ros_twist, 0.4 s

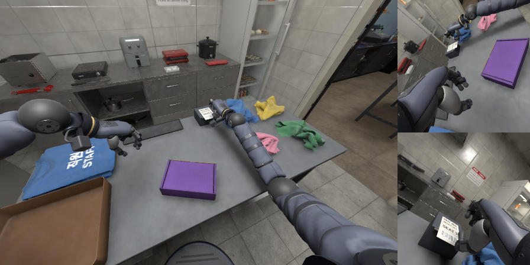R 768 -123 971, 63 21 -74, 70 24 67, 20, tips 17 23 107, 17 71 108, 6 44 74, -10 40 66, -22 39 60. L 439 214 1053, 0 0 -100, -71 71 0, 28, tips 15 -25 124, 23 -69 125, 6 -68 126, -10 -40 66, -22 -39 60. Base. Camera 132 -5 1418, 72 -5 -70, -7 -100 0

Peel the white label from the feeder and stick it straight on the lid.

right_twist: {linear: {x: 0.015, y: -0.002, z: -0.103}, angular: {x: 0.00, y: 0.00, z: 0.02}}
right_gripper: {position: 0.020}
right_thumb: {thumb_x: 0.000, thumb_y: 0.000, thumb_z: 0.000}
right_index: {index_x: 0.000, index_y: 0.000, index_z: 0.000}
right_middle: {middle_x: 0.000, middle_y: 0.000, middle_z: 0.000}
right_ring: {ring_x: 0.000, ring_y: 0.000, ring_z: 0.000}
right_little: {little_x: 0.000, little_y: 0.000, little_z: 0.000}
left_twist: {linear: {x: 0.000, y: 0.000, z: 0.000}, angular: {x: 0.00, y: 0.00, z: 0.00}}
left_gripper: {position: 0.028}
left_thumb: {thumb_x: 0.000, thumb_y: 0.000, thumb_z: 0.000}
left_index: {index_x: 0.000, index_y: 0.000, index_z: 0.000}
left_middle: {middle_x: 0.000, middle_y: 0.000, middle_z: 0.000}
left_ring: {ring_x: 0.000, ring_y: 0.000, ring_z: 0.000}
left_little: {little_x: 0.000, little_y: 0.000, little_z: 0.000}
cmd_vel: {linear: {x: 0.000, y: 0.000}, angular: {z: 0.000}}
